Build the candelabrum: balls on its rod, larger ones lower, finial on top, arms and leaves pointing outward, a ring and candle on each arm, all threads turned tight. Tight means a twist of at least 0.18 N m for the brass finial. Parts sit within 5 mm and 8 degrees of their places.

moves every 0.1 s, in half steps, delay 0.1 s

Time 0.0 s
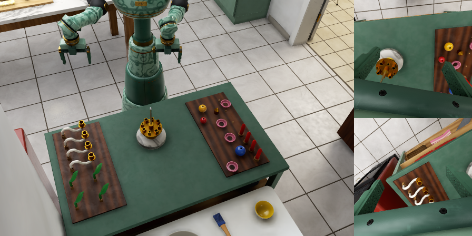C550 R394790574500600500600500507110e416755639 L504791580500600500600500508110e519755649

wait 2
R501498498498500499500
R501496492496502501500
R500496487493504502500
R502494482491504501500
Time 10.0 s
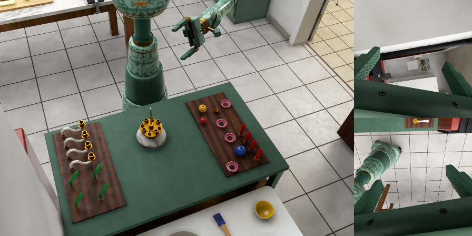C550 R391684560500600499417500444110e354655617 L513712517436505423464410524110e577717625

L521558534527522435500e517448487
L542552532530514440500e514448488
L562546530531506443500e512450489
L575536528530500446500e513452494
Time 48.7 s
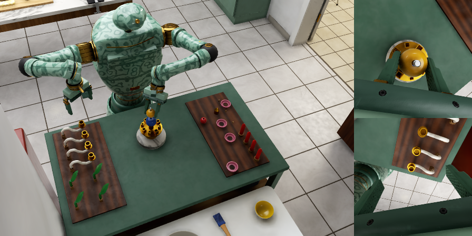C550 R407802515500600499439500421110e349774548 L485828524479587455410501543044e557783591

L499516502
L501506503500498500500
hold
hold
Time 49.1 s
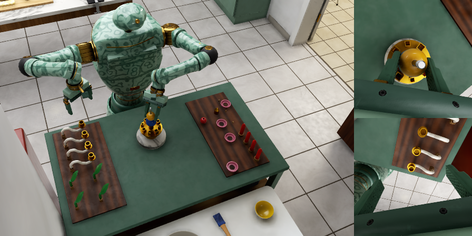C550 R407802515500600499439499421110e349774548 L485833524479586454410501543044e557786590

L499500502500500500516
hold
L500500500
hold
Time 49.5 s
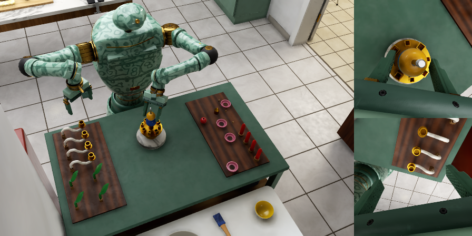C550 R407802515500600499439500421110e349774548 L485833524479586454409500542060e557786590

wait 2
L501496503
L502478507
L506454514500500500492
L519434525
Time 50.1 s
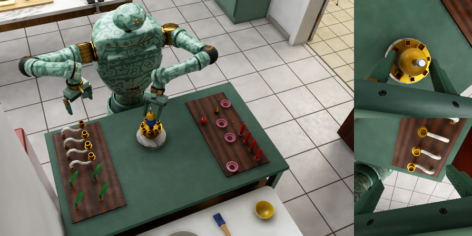C550 R407802515500600499439500421110e349774548 L486831524479586454409500542060e557785591

L538430533500498500500
L562462537500494500500
L581502534502492501500
L592526534502490501500
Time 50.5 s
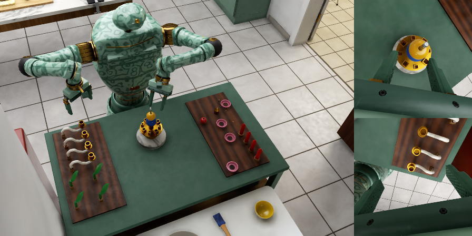C550 R407802515500600499439500421110e349774548 L494820530480586454409501540052e563779599

L593538532500490500500e554522568
L591540531501490498500
L589540530503490499500
L589542530502490501500
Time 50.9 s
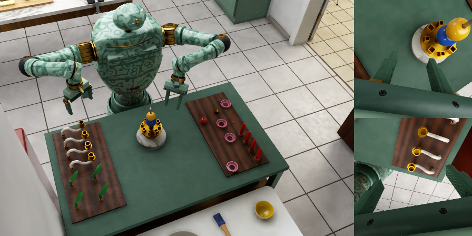C550 R407802515500600499439500421110e349774548 L514827537483586452406500534052e576784613

L591542531500490500500
L593542532500490500500
L591540531500490500500
L589542530501490498500
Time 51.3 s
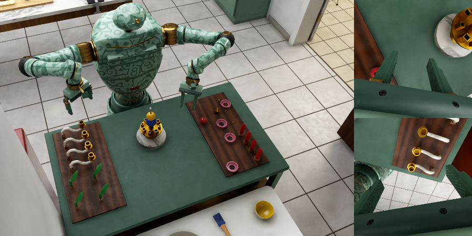C550 R407802515500600499439500421110e349774548 L531835543486586452404500528052e583791630

L585546529501492498500
L572558525500492500500
L557568518500492500500
L534562511500494500500
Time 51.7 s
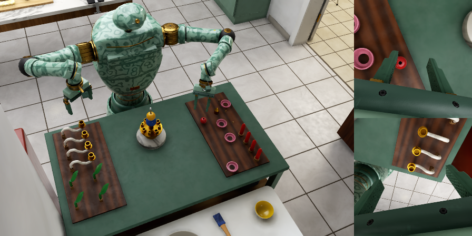C550 R407802515500600499439500421110e349774548 L552847550490586451402500520052e586798644

L513548506
L501524503
hold
L500500500
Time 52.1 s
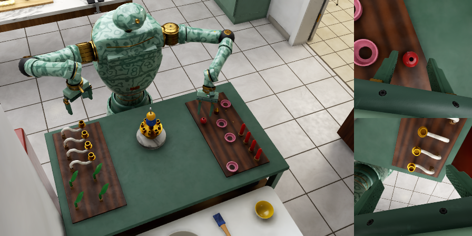C550 R407802515500600499439500421110e349774548 L556857551491586451402500518052e586801646

hold
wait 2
L498516499e499498491
L499534497501500498500
L499544497
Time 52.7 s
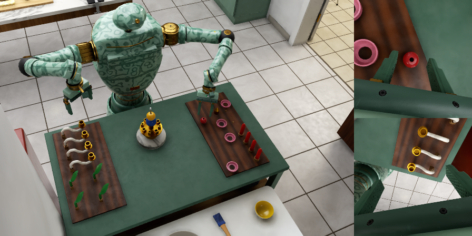C550 R407802515500600499439499421110e349774548 L556859551491586451402500518052e586801646

L498544499
L498538499
L500530500
L499516502
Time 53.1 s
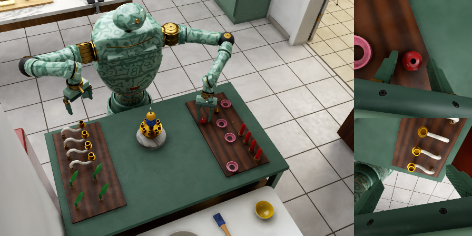C550 R407802515500600499439499421110e349774548 L556868550491587451402500518052e586804643

L499504502
hold
L500498500500500500460
L500500500500500500460
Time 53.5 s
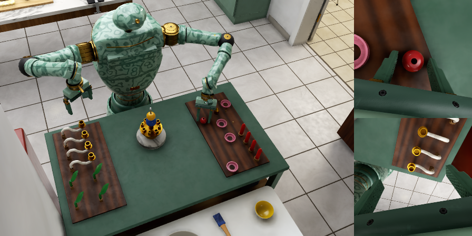C550 R407802515500600499439499421110e349774548 L556871550491587451402500518052e586805643

L500500500500500500460
L499500502500500500490
L499500502500500500490
L499500502500500500490
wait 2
L500496500
L500486500
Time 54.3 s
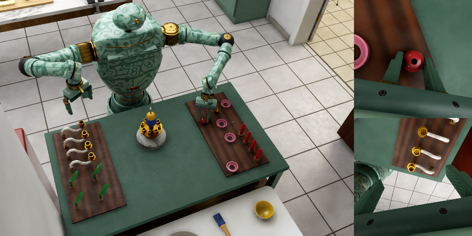C550 R407802515500600499439499421110e349774548 L556871550491587451402500518034e586805643

L500474500
L500470500
L499472502
hold
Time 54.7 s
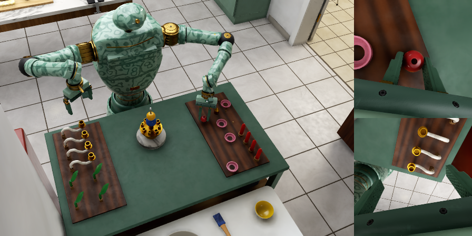C550 R407802515500600499439499421110e349774548 L556866550491587451402500518034e586804644

L500494500
hold
hold
L496474501
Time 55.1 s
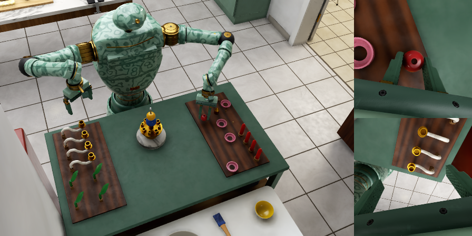C550 R407802515500600499439499421110e349774548 L556864550491587451402500518034e586803644

L490446499
L472426495
L453416489e496466472
L433420485e493462456
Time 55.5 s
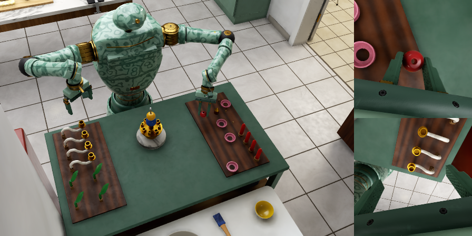C550 R407802515500600499439499421110e349774548 L553854550491587451402500518034e586800644

L419430483e489462444
L412436480
L412438480
L412438480
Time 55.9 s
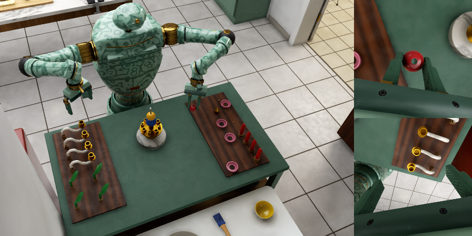C550 R407802515500600499439499421110e349774548 L537839546492587451402501517034e584792632

L412438480
L410436480
L412438480
L414440481
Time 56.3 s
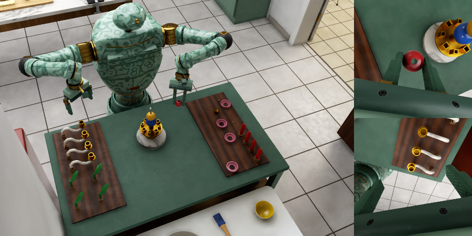C550 R407802515500600499439499421110e349774548 L517825541492587451402501517034e577783616

L412438480
L412440480e437450446
L413446483e434452452
L433472487e451474463
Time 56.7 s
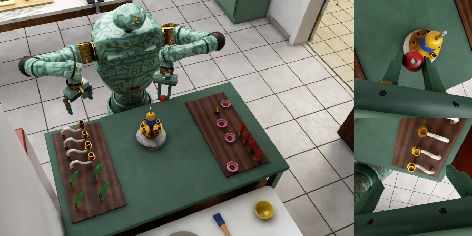C550 R407802515500600499439499421110e349774548 L498812537492587451402501517034e564772602

L457496490e469494473
L480506496e485500487
hold
hold
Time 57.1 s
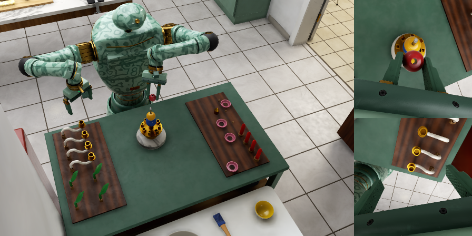C550 R407802515500600499439499421110e349774548 L488809534492587451402501517034e556769596

hold
hold
hold
L502500501
hold
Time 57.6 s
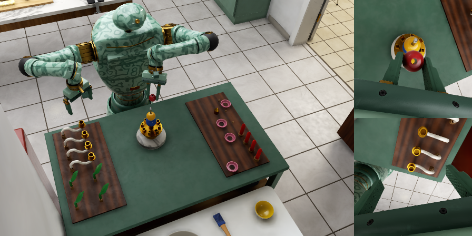C550 R407802515500600499439500421110e349774548 L488809534492587451402500518034e556769596

hold
hold
L496498486
L493498468
L493500458
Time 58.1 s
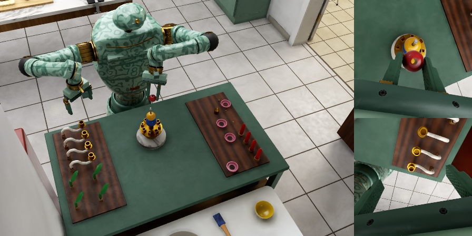C550 R407802515500600499439499421110e349774548 L488809533492587451402500518034e555769596

L493502458498500499500
L495504471
L496508486
hold
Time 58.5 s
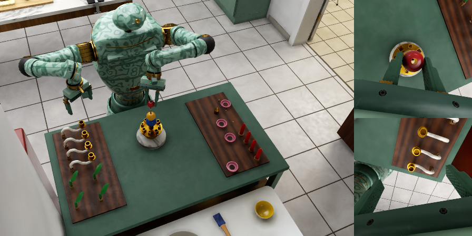C550 R407802515500600499439499421110e349774548 L486810525492587451402501518034e551770592

hold
L499498502
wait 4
L497498501
hold
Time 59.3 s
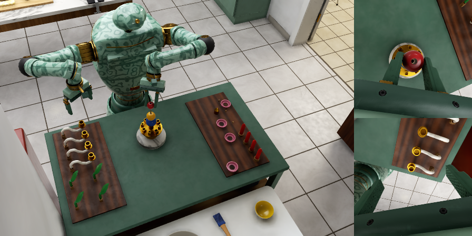C550 R407802515500600499439500421110e349774548 L486811524492587451402501518034e551770591

L499498502
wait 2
L499500502
L499504502
L501506503501500498500
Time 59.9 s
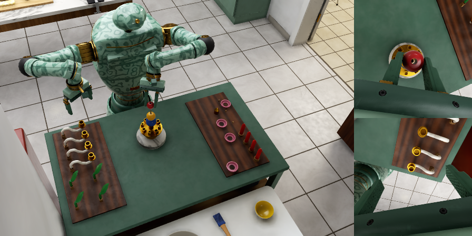C550 R407802515500600499439500421110e349774548 L486811524492586450402501518034e551770591

L502508501
L500508500
L499508502
L499506502
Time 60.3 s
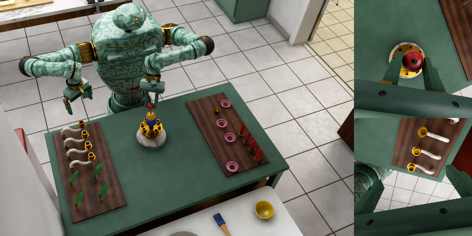C550 R407802515500600499439500421110e349774548 L486813524493587451402502518034e551771591

hold
hold
hold
L499514502
L499530502
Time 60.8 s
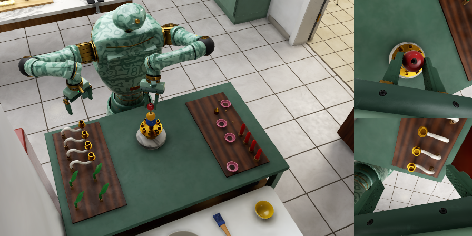C550 R407802515500600499439500421110e349774548 L486814524493587451402502518034e551772591

L500536500
L500532500
L499522502
L501512503
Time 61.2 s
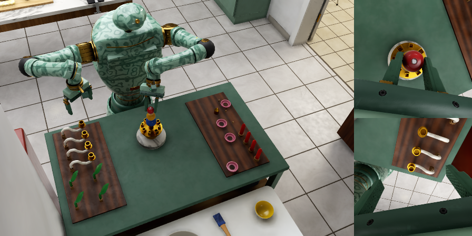C550 R407802515500600499439500421110e349774548 L486820524493587451402502518034e552775590

L501506503
hold
hold
L499500502500500500516
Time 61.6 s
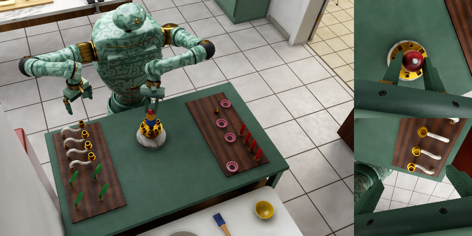C550 R407802515500600499439499421110e349774548 L486823524492587451402501518034e552776589

hold
hold
hold
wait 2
L501486504
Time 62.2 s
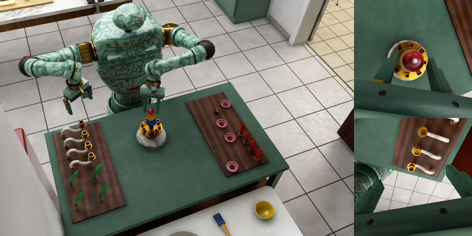C550 R407802515500600499439500421110e349774548 L486823524492587451402501518050e552776589

L501466511
L510446522500498500494
L527430534502492501500
L550446541506480500500
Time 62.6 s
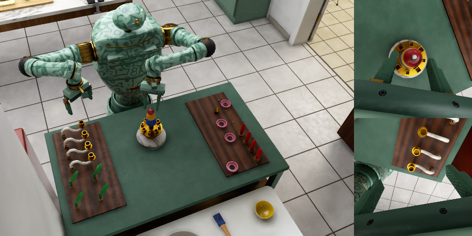C550 R407802515500600499439500421110e349774548 L486818526493587451402501518050e553773592

L576484545513466500500
L591518544515458499500
L595536543516456501500
L596542541516454503500
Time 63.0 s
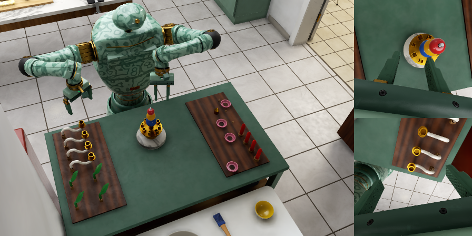C550 R407802515500600499439500421110e349774548 L501812536503590456400501495044e560768601

L596544541516452503500
L594544542516452503500
L594544542517452505500
L592544542517454507500
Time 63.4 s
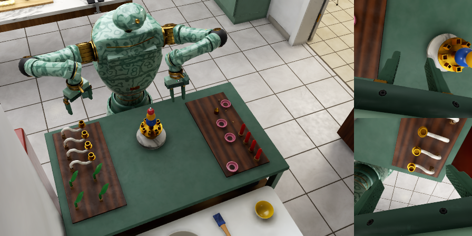C550 R407802515500600499439500421110e349774548 L522821544513594469408500461044e569772610

L590542541514454509500
L590542541512452508500
L590542541512452510500
L588542541512454510500
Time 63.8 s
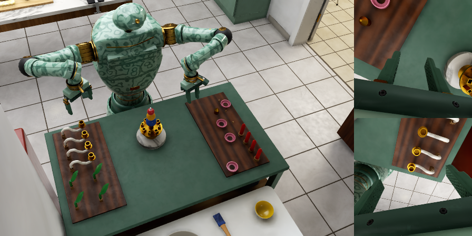C550 R407802515500600499439500421110e349774548 L542830553514598484427500432044e577779620

L586542540509456511500
L584542539508456513500
L585544538508454513500
L578552533507456511500
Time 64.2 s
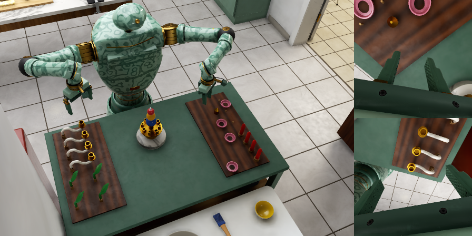C550 R407802515500600499439500421110e349774548 L561839562508600495454500411044e583787632

L562566528503462509500
L544568520502474507500
L524556512501488504500e503520509
L507536504e501504504
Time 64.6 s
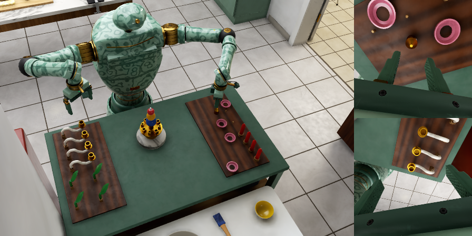C550 R407802515500600499439500421110e349774548 L574851567501600500479500402044e586794639

Le500500500
hold
hold
hold
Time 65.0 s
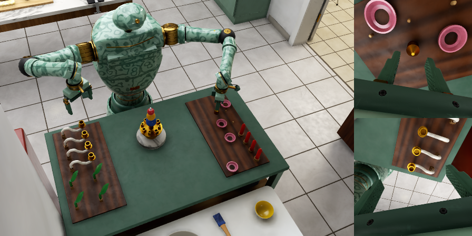C550 R407802515500600499439500421110e349774548 L576858568500600500482500402044e586795640

L502518501
L501538503498498499500
L501548503
L499546502
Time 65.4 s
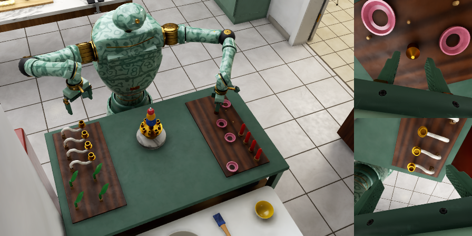C550 R407802515500600499439499421110e349774548 L576862568500600500482500402044e586797640

L500540500
L500532500
L499518502
hold
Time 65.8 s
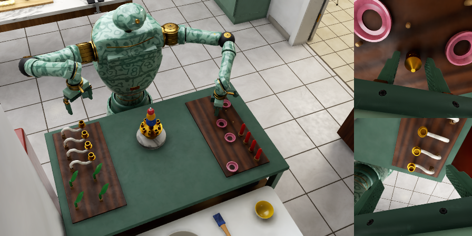C550 R407802515500600499439499421110e349774548 L576871568500600500482500402044e586800639

hold
L500498500500500500460
L500498500500500500460
L500500500500500500463
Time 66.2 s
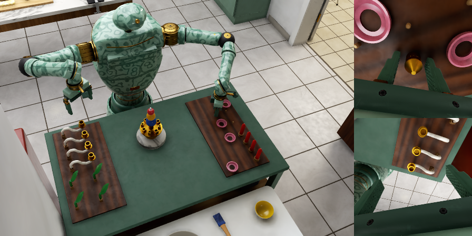C550 R407802515500600499439499421110e349774548 L576872568500600500482500402037e586800639

hold
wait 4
L499498502
L500486500
L500474500
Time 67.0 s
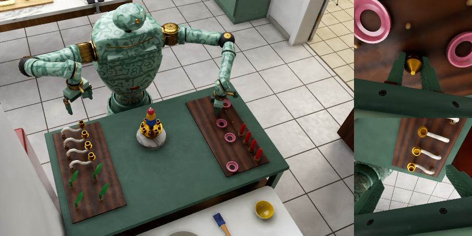C550 R407802515500600499439499421110e349774548 L576871568500600500482500402026e586800639

L499470502
L499472502
L500482500
hold
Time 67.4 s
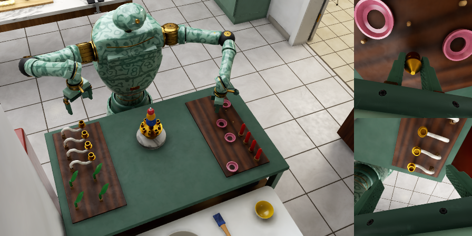C550 R407802515500600499439499421110e349774548 L576866568500600499482499402026e586799640

hold
hold
L496476499
L490450497
L474432490500502500500
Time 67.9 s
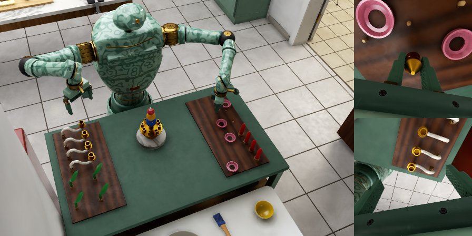C550 R407802515500600499439499421110e349774548 L576864568500600500482500402026e586798640

L454426481500506500500
L433432472502508501500
L423442465502508501500
L417450463500506500500e481468441
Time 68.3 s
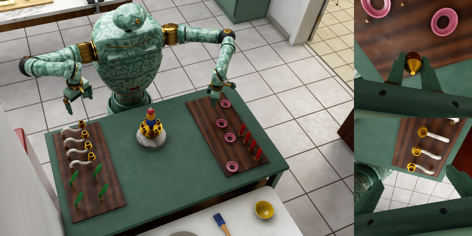C550 R407802515500600499439499421110e349774548 L567849564500600499479500402026e585792635

L415454464500506500500e477468440
L415454464500508500500e472470436
L415454462499508502500
L415454462499508502500
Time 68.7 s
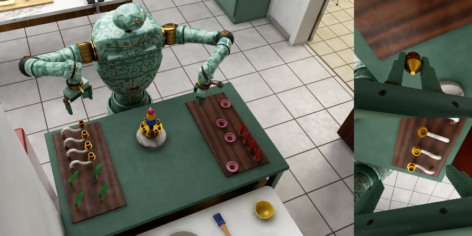C550 R407802515500600499439499421110e349774548 L548839556501600500474500403026e580785621

L415454462500508500500
L415454462500506500500
L415454462499506502500
L415456462499508502500
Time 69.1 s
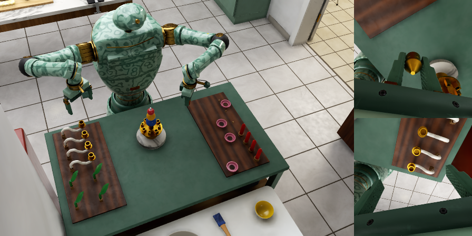C550 R407802515500600499439499421110e349774548 L530829547500600500469501405026e570779607

L415456464498508499500
L415454464498508499500
L415454462497508501500
L415454462499506502500
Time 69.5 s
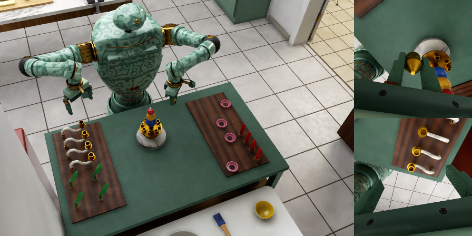C550 R407802515500600499439499421110e349774548 L513820540501600500464501407026e557773595

L417454463500506500500
L415458462498506499500
L417466465497506501500
L439488474
